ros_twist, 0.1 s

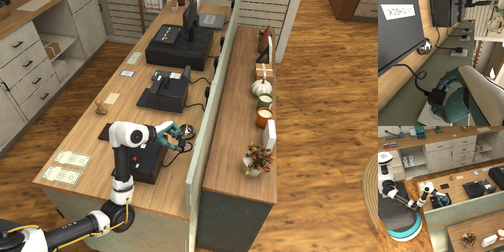R 552 -520 166, 5 -76 -64, 99 10 -4, 29, tips 15 24 124, 23 69 125, 6 67 125, -10 42 56, -22 42 51. Camera -34 -686 902, 67 15 -72, 23 -97 1

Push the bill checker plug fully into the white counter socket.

twist: {linear: {x: 0.004, y: -0.019, z: -0.006}, angular: {x: 0.00, y: 0.00, z: 0.00}}
gripper: {position: 0.015}
thumb: {thumb_x: 0.000, thumb_y: 0.000, thumb_z: 0.000}
index: {index_x: 0.000, index_y: 0.000, index_z: 0.000}
middle: {middle_x: 0.000, middle_y: 0.000, middle_z: 0.000}
ring: {ring_x: 0.000, ring_y: 0.000, ring_z: 0.000}
little: {little_x: 0.000, little_y: 0.000, little_z: 0.000}
